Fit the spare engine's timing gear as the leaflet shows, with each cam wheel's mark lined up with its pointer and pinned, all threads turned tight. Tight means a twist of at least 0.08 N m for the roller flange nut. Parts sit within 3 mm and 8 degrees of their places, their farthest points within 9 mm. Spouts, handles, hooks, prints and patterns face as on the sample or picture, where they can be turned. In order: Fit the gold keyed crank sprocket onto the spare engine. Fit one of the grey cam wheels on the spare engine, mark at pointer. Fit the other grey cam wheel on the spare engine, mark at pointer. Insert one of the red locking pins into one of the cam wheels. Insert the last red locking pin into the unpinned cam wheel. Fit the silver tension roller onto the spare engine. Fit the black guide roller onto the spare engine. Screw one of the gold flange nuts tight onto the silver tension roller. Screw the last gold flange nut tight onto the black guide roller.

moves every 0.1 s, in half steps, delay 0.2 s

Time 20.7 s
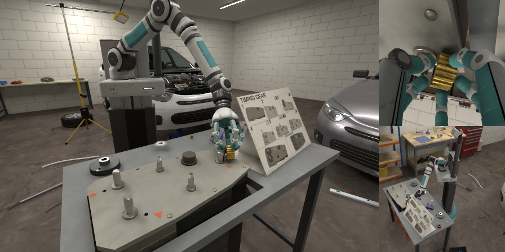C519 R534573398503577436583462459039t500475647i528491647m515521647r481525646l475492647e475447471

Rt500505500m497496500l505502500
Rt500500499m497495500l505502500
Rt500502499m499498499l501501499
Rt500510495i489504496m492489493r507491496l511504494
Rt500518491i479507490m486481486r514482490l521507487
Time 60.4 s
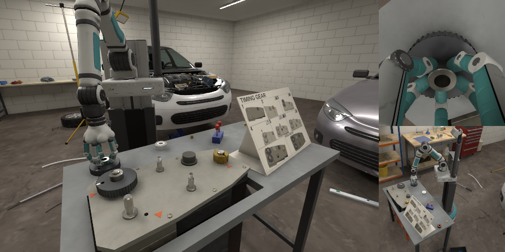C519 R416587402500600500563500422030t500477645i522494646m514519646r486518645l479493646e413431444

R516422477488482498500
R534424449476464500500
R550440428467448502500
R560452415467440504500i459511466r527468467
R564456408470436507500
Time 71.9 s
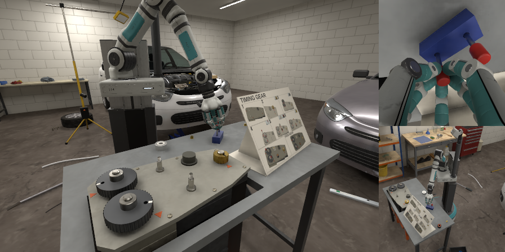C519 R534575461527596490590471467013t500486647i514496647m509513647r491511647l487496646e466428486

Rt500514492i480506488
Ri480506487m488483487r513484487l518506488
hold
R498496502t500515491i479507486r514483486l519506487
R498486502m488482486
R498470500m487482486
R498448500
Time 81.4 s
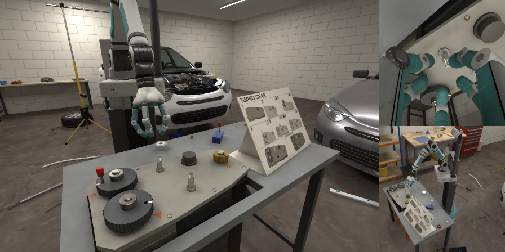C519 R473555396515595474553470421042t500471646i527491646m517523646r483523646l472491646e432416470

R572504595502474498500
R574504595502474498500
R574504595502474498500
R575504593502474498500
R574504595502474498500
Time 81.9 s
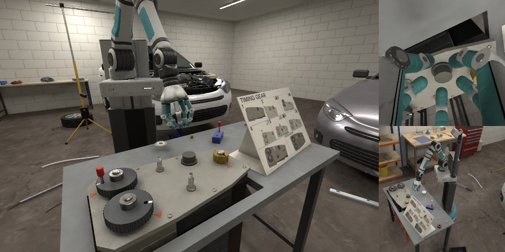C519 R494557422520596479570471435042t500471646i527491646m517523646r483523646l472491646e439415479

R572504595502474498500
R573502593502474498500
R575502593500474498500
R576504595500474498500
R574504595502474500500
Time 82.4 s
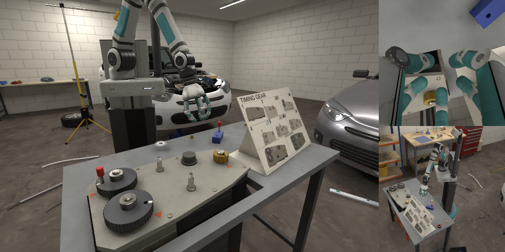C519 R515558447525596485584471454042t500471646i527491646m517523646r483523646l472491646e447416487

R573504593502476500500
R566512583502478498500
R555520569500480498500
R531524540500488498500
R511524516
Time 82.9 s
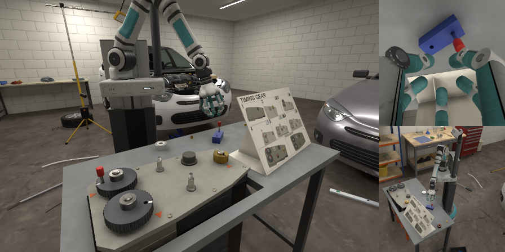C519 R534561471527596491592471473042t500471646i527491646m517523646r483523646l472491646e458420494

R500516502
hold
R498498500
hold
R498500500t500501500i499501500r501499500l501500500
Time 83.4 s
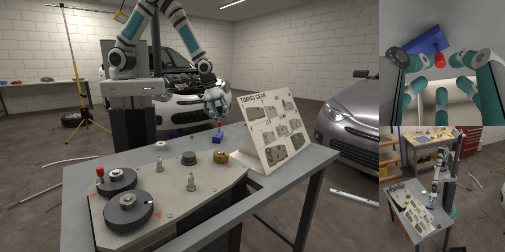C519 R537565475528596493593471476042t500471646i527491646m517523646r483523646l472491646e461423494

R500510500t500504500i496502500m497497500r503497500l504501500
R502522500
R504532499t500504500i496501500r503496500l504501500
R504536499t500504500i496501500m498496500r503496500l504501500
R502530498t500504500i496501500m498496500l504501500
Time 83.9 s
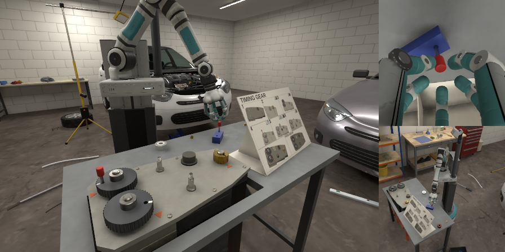C519 R538569475528596493593471476036t500474646i524492646m515521646r485521646l475492646e463424494

R500518500t500501499i498501499m499498499r501498499l502501499
R498508500t500506497i491503496m494493496r506492496l509503496
Rt500501500i499500500m499499500r500499500l501500500
Rt500504499i495502498m497495498r503495498l505501498
Rt500497502i503499502m502503502r498502502l496499502
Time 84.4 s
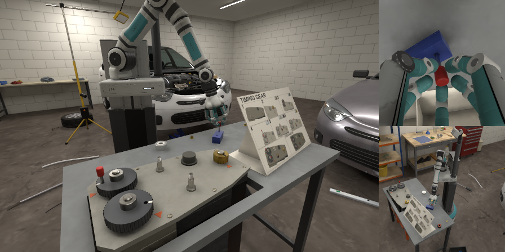C519 R539575474528596493593471476022t500480645i518494645m511515644r489515645l482494644e468428492

Rt500501502i499500502m500500502r501499502l500500502
Rt500502502i499500502m499499502r501499502l500500502
Rt500504501i497501501r502497501l503501501
Rt500506500i495502500m497496500r503496500l505501500
Rt500506500i495502500m497496500r504495500l505501500
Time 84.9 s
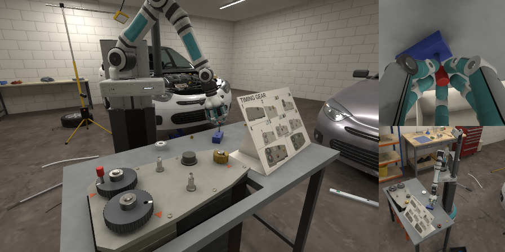C519 R539575474528596493593471476019t500482647i517494647m511514647r490513647l482494647e468428492

Rt500501499i494502500m497496500r501499499l505502500
Ri499500500m500499500l503501500
Rt500508495i491503494m495492494r507490493l508503495
Rt500514493i484505489m490486489r512483489l515505490
Rt500518491i478507484m486482485r515479485l521507485
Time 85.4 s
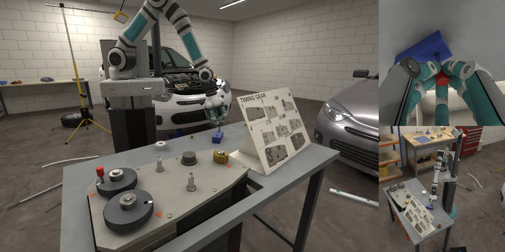C519 R539575475528596493593471476015t500484647i514496648m509512647r491513647l485495647e468428492

hold
Rt500516491i479507486l520506487
Ri479506486
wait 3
R498484500
R498466500
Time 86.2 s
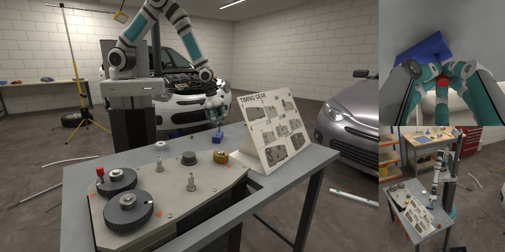C519 R539575474528596493593471476013t500486646i513496646m508512646r491512647l486496646e468428492

R498442500
R495430495500502498500
R483438469500506500500
R469456437500512500500
R457472411498518500500
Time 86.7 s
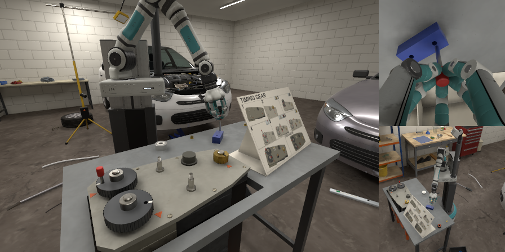C519 R539564474529596492592470476012t500486647i513496646m508512646r491512647l486496646e461422494

R448482395498522500500
R445486388498522500500
R446488386498522500500
R446488386496524499500
R448486387496524499500
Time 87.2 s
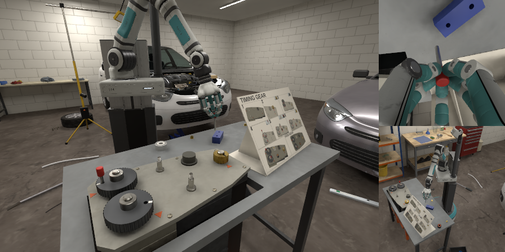C519 R526556447527595487587470460012t500486647i513496646m508512646r491512647l486496646e450418484

R447486389498522500500
R445488388498522500500
R445488388498524500500
R445486388498524502500
R447486389496522501500t500515492m488482487r515481485
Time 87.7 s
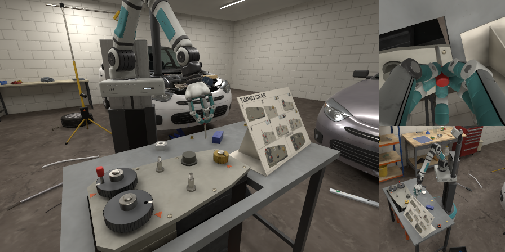C519 R513554419525595481577469444012t500486647i513496646m508512646r491512647l486496646e445419476

R447486391496522499500
R445488390498524498500
R445486388498522500500
R447486389500522500500
R447486389500522500500
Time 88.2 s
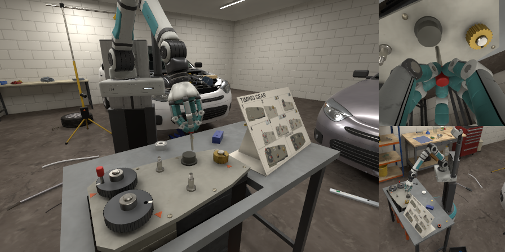C519 R499551388520595475563468429012t500486647i513496646m508511646r492512647l486496646e441422464

R447486389502522500500
R447486389504522501500
R447486389506524501500
R447488391506522503500
R451494400506520503500
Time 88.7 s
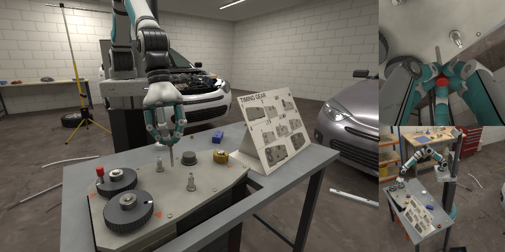C519 R483547354514596474546471416012t500486647i513496646m508511646r492512647l486496646e437435447

R457502415506518503500
R473514446m487483487l520507486
R489522480500504500500
R496516499
R498504502
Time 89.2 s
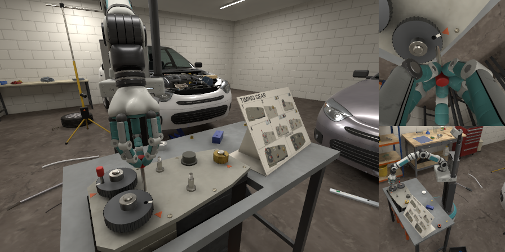C519 R473549332508597478534477409012t500486647i513496646m508511646r492512647l486496646e436449435

hold
hold
R499508508500500502500
R497518514
R498524512
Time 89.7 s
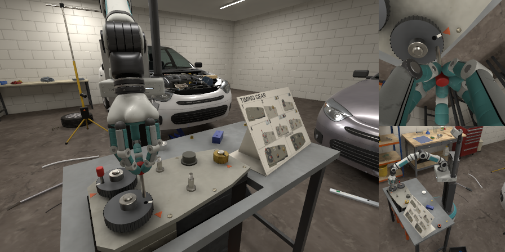C519 R473551332508597477533476409012t500486647i513496646m508512646r492512647l486496646e436450435

R497522506
R498522502
R498522498
R499524494
R498526491500500500500
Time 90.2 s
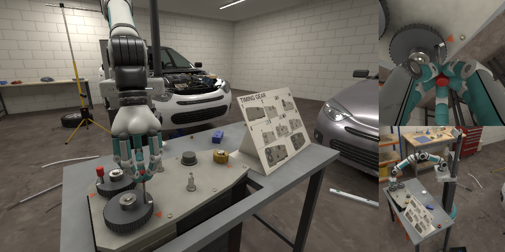C519 R473558334507597478533477409012t500486647i513496646m508512646r492512647l486496646e436451434

R497526495
R498520500
R498518502
R498516502
R498508502
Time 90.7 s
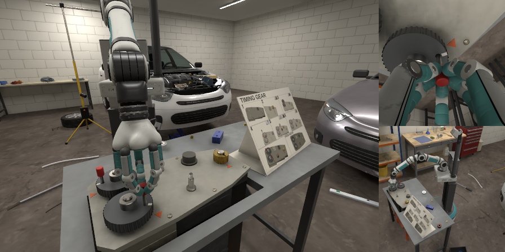C519 R473565332507597478534477409012t500486647i513496646m508512646r492512647l486496646e437457431

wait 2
Ri479506487l521506486
Rt500511494i484505491m490487491r511485490l516505490
Rt500504498i494502497m497495497r504495497l506502497
R498498502t500499500i500500499m500501500r500501500l499500500
hold
Rt500499500i500500499m500500499r500500499
Ri501500499m500500499r500500499l500500499
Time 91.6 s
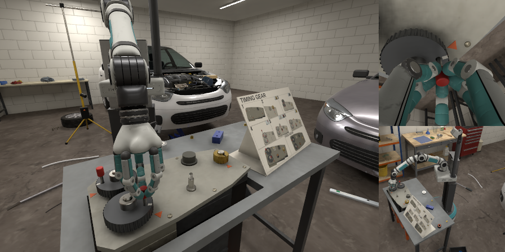C519 R473566332507597478533477409016t500484647i515496647m509513647r491513648l485495647e437458431

Rt500497500i503499500m502502500r498502500l498499500
Rt500493499i507498500m504505500r496506499l493498500
Rt500490499i508497500m506508500r494507499l491497500
Rt500494499i506498500m504505500r496505499l494498500
Rt500498500
hold
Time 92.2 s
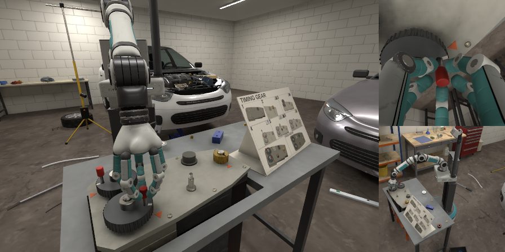C519 R473566332507597478534477409032t500475646i522493646m514520646r486519646l477493646e437458431

hold
hold
R498484502
R497466504
R498440510
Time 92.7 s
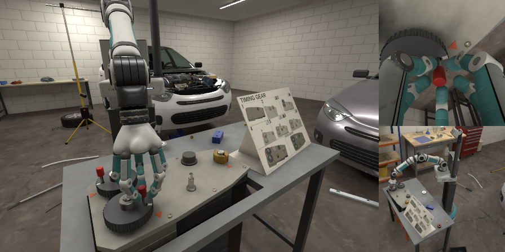C519 R473566332507597478534477409033t500476646i523493646m514520646r485520646l477493646e437458431

R496430522498496500500t500498500i502499500m501502500r499501500l498499500
R493454550494488501500t500494500i505498500m503504500r497504500l495498500
R492492580492482501500t500491500i508497500m505507500r495507500l492497500
R492512600490478498500t500489500i510496500m506509500r494509500l489496500
R490518610490476500500t500489500i511496500m507510500r493510500l488496500
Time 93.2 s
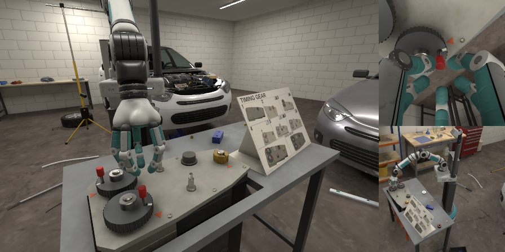C519 R472555342508596474541473413042t500471646i527492646m517523646r483523646l473491646e435442440

R489522616493476503500t500489500i512496500m507510500r493510500l488496500
R489526618497474504500t500489500i512496500m507509500r493509500l489496500
R489526618499474506500
R489524618503474507500
R489524618505474507500l498500500
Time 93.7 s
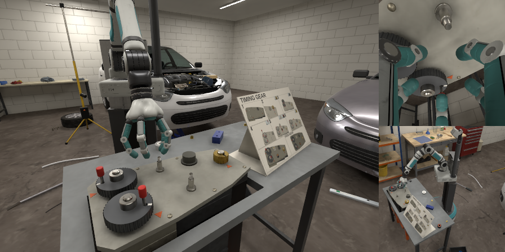C519 R471560369513595471558469425072t500455647i542486646m526535646r474535646l458486646e434429452

R489524618505474507500
R489524616506474509500
R491522616508474510500
R491524616510474510500
R489524616512474510500
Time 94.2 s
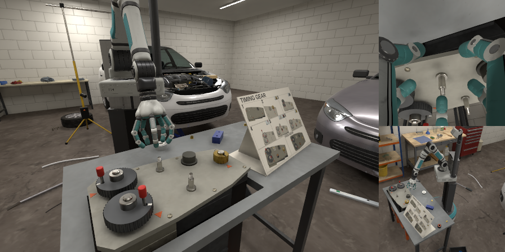C519 R468568404512597478579478442077t500453647i545485646m527538646r472538646l455486646e434420464

R489524616514474511500
R491522616518472513500
R490526608520474514500
R493532592518480511500
R494534564513486508500
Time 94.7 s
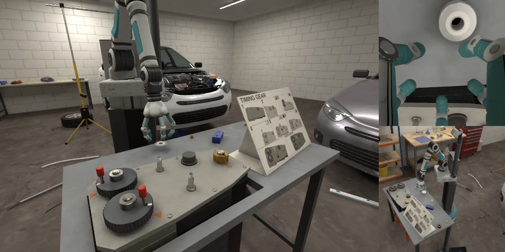C519 R466574433505600492591492460077t500453647i545485646m527538646r472538646l455486646e437418469

R496532532
R496524509502498500500
R498510502
hold
hold
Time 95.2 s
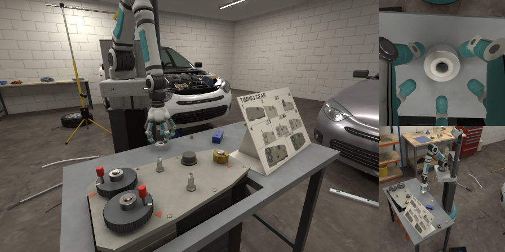C519 R465582444500600500595500468077t500453647i545485646m527538646r472538646l455486646e444422467

R500508502t500502500i499500500m499499500r501499500l501500500
R500518500t500505500i496501500m497496500r503496500l504501500
R500526500
R498530502t500505500i496502500m497496500l504501500
R498526502i496502500r502498500l504501500
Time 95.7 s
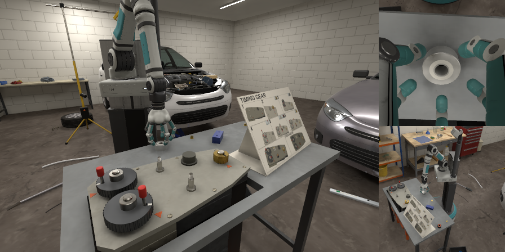C519 R465585444500600500595500468072t500456647i543486646m526536646r474536646l457486646e446424466

R498518502t500506498i492503498m495493498r505494498l508503498
R498508502t500501500i499500500m500499500r500499500l501500500
Ri500500501r500500501l500500501
Rt500498501l498499501
Rt500502501i498501501m498498501r501498501l502501501
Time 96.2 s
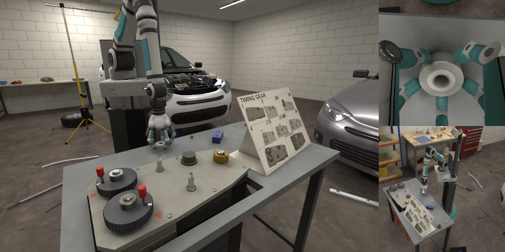C519 R465590444500600500595500468062t500461646i538488646m523531646r477532646l463488646e449428462

Rt500504500i495501500r503496500l505502500
Rt500505500i494502500m497496500r503495500
Rt500505500i494502500m497496500r504495500l505502500
Rt500505500i495502500m497496500r503496500l501500500
Rt500500499i497501500m499500500r501499500
Rt500513495i482506492m489485492r511484492l519506492
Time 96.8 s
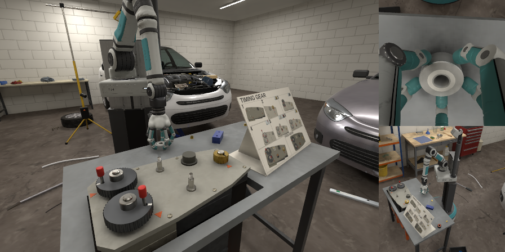C519 R465590444500600500595500468055t500465647i534489647m521529647r479528647l465489647e449428462

Rt500525487i466511480m479471480r521471479l536511480
Rt500534480i456514467m473463468r528462467l545514468
Ri457514469m474464470
Rr526464469l543513469
Rl543512470
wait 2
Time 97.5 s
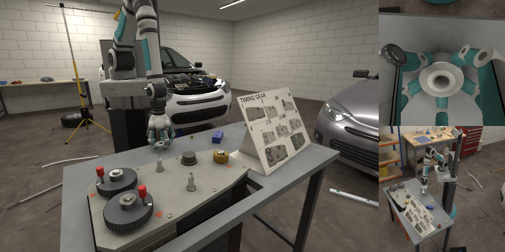C519 R465591444500600500595500468049t500468645i531490646m519527646r481526646l468491646e449429462

R498484500
R499466496
R503450474495502495500
R506440446489506492500
R509440416486510489500
R510448398482512487500
